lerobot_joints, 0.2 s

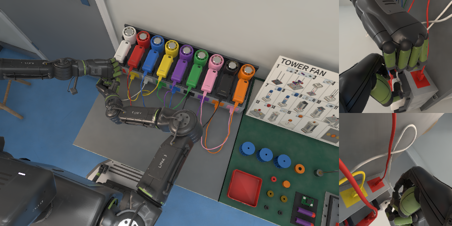R joints 90 12 -116 105 -3 -49 -7, 527 109 84, 99 16 -5, -16 84 -51, 0, tips 18 40 106, 19 50 108, 7 45 63, -10 43 56, -22 42 51. L joints 103 49 -121 108 24 -8 8, 566 114 103, 80 -9 -59, 6 100 -7, 10, tips 17 -29 106, 17 -65 108, 6 -43 74, -10 -40 66, -22 -39 60. Torso joints 342. Base. Camera 174 -274 951, 30 10 -95, 34 -94 1
{"right_j1.pos": 89.5, "right_j2.pos": 12.1, "right_j3.pos": -116.3, "right_j4.pos": 105.5, "right_j5.pos": -2.8, "right_j6.pos": -48.6, "right_j7.pos": -7.5, "right_grip.pos": 0, "right_thumb_x.pos": 17.7, "right_thumb_y.pos": 40.0, "right_thumb_z.pos": 105.7, "right_index_x.pos": 19.3, "right_index_y.pos": 50.1, "right_index_z.pos": 107.9, "right_middle_x.pos": 6.5, "right_middle_y.pos": 45.0, "right_middle_z.pos": 62.6, "right_ring_x.pos": -10.4, "right_ring_y.pos": 42.8, "right_ring_z.pos": 55.8, "right_little_x.pos": -22.1, "right_little_y.pos": 41.7, "right_little_z.pos": 50.9, "left_j1.pos": 102.8, "left_j2.pos": 49.0, "left_j3.pos": -121.1, "left_j4.pos": 108.0, "left_j5.pos": 24.1, "left_j6.pos": -8.4, "left_j7.pos": 8.0, "left_grip.pos": 11, "left_thumb_x.pos": 17.3, "left_thumb_y.pos": -28.9, "left_thumb_z.pos": 106.4, "left_index_x.pos": 17.5, "left_index_y.pos": -64.9, "left_index_z.pos": 107.6, "left_middle_x.pos": 6.4, "left_middle_y.pos": -43.2, "left_middle_z.pos": 74.2, "left_ring_x.pos": -9.9, "left_ring_y.pos": -40.4, "left_ring_z.pos": 66.1, "left_little_x.pos": -21.6, "left_little_y.pos": -39.3, "left_little_z.pos": 59.6, "t1.pos": 341.9, "forward.pos": 0.0, "left.pos": 0.0, "turn_left.pos": 0.0}

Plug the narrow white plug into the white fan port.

{"right_j1.pos": 89.5, "right_j2.pos": 12.1, "right_j3.pos": -116.3, "right_j4.pos": 105.5, "right_j5.pos": -2.8, "right_j6.pos": -48.6, "right_j7.pos": -7.5, "right_grip.pos": 0, "right_thumb_x.pos": 18.5, "right_thumb_y.pos": 45.7, "right_thumb_z.pos": 103.0, "right_index_x.pos": 20.4, "right_index_y.pos": 44.6, "right_index_z.pos": 104.4, "right_middle_x.pos": 6.5, "right_middle_y.pos": 45.0, "right_middle_z.pos": 62.5, "right_ring_x.pos": -10.6, "right_ring_y.pos": 43.0, "right_ring_z.pos": 55.8, "right_little_x.pos": -21.7, "right_little_y.pos": 41.7, "right_little_z.pos": 50.9, "left_j1.pos": 109.9, "left_j2.pos": 44.8, "left_j3.pos": -130.9, "left_j4.pos": 102.9, "left_j5.pos": 31.2, "left_j6.pos": 1.6, "left_j7.pos": 10.9, "left_grip.pos": 11, "left_thumb_x.pos": 17.3, "left_thumb_y.pos": -28.0, "left_thumb_z.pos": 107.0, "left_index_x.pos": 17.3, "left_index_y.pos": -64.8, "left_index_z.pos": 107.4, "left_middle_x.pos": 6.1, "left_middle_y.pos": -44.0, "left_middle_z.pos": 73.9, "left_ring_x.pos": -9.9, "left_ring_y.pos": -40.0, "left_ring_z.pos": 65.7, "left_little_x.pos": -21.6, "left_little_y.pos": -39.3, "left_little_z.pos": 59.7, "t1.pos": 341.9, "forward.pos": 0.1, "left.pos": 0.0, "turn_left.pos": 0.0}
